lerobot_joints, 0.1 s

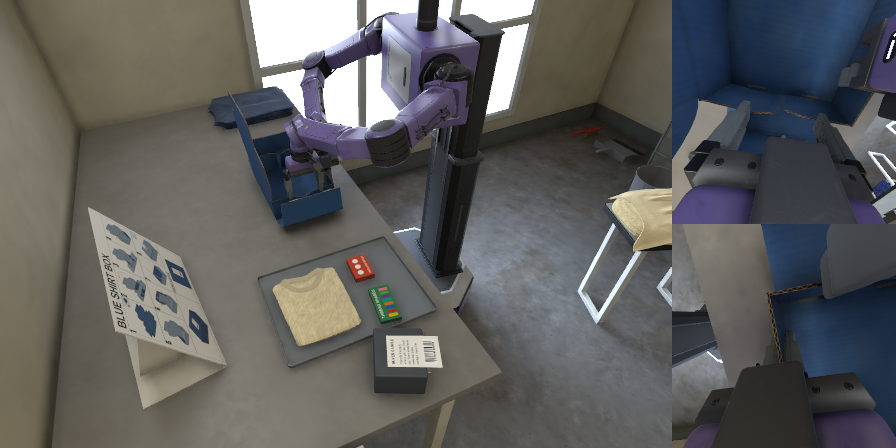R joints 65 23 85 101 -90 -72 0, 383 59 29, -4 34 -94, 99 16 2, 7. L joints 85 41 77 104 -73 -89 11, 470 133 91, 2 0 -100, -99 -16 -2, 92. Torso joints 758. Base. Camera 594 1207 894, -15 -73 -66, -97 24 -5
{"right_j1.pos": 64.8, "right_j2.pos": 22.8, "right_j3.pos": 84.7, "right_j4.pos": 101.1, "right_j5.pos": -90.0, "right_j6.pos": -71.9, "right_j7.pos": 0.0, "right_grip.pos": 8, "left_j1.pos": 85.0, "left_j2.pos": 40.9, "left_j3.pos": 77.0, "left_j4.pos": 104.4, "left_j5.pos": -72.5, "left_j6.pos": -88.9, "left_j7.pos": 10.7, "left_grip.pos": 98, "t1.pos": 758.2, "forward.pos": 0.0, "left.pos": 0.0, "turn_left.pos": 0.0}

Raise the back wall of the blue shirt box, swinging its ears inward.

{"right_j1.pos": 65.8, "right_j2.pos": 23.0, "right_j3.pos": 84.7, "right_j4.pos": 101.3, "right_j5.pos": -87.7, "right_j6.pos": -72.8, "right_j7.pos": 0.1, "right_grip.pos": 50, "left_j1.pos": 84.2, "left_j2.pos": 40.3, "left_j3.pos": 76.9, "left_j4.pos": 102.6, "left_j5.pos": -72.1, "left_j6.pos": -88.5, "left_j7.pos": 9.3, "left_grip.pos": 100, "t1.pos": 756.9, "forward.pos": 0.0, "left.pos": 0.0, "turn_left.pos": 0.0}
